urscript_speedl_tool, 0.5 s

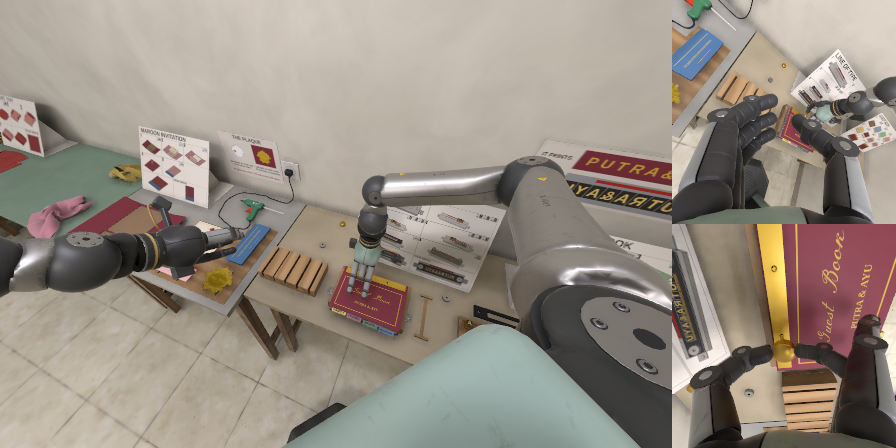R 95 661 420, 0 100 -2, -37 -2 -93, 21, tips 0 -21 128, 23 88 141, 0 18 130, -23 88 141. L -227 396 332, 43 60 67, 84 -55 -5, 16, tips 0 18 144, 23 -16 147, 0 -16 147, -23 -16 146. Base. Head -26 46. Camera 757, 0 72 69, 100 0 0

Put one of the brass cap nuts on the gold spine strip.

speedl(in_tool([0.002, -0.005, 0.042, 0.00, 0.00, 0.00]), a=5) # right
rq_move(242) # right
set_thumb([0.000, 0.000, 0.000]) # right
set_index([0.000, 0.000, 0.000]) # right
set_middle([0.000, 0.000, 0.000]) # right
set_ring([0.000, 0.000, 0.000]) # right
speedl(in_tool([0.000, 0.000, 0.000, 0.00, 0.00, 0.00]), a=5) # left
rq_move(222) # left
set_thumb([0.000, 0.000, 0.000]) # left
set_index([0.000, 0.000, 0.000]) # left
set_middle([0.000, 0.000, 0.000]) # left
set_ring([0.000, 0.000, 0.000]) # left
set_base([0.000, 0.000, 0.000])
set_head([0.00, 0.00])
